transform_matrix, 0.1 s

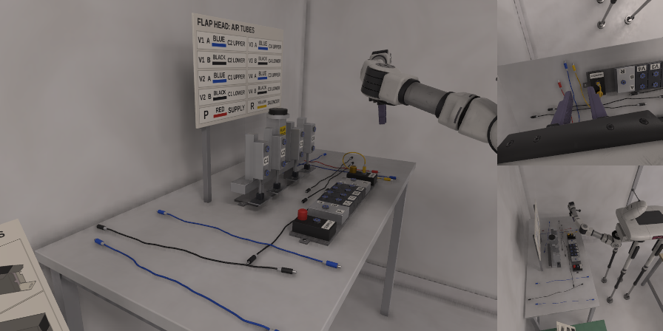R 609 -493 1093, -14 -1 -99, -7 100 0, 29. Base. Camera 350 891 1300, 50 -82 -28, -85 -53 1
matrix: -0.987 -0.073 -0.143 0.609 -0.073 0.997 -0.007 -0.493 0.143 0.004 -0.990 1.093; gripper: 0.029
base: 0.000 0.000 0.000

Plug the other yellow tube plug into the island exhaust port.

matrix: -0.951 -0.090 -0.295 0.610 -0.087 0.996 -0.024 -0.500 0.296 0.002 -0.955 1.059
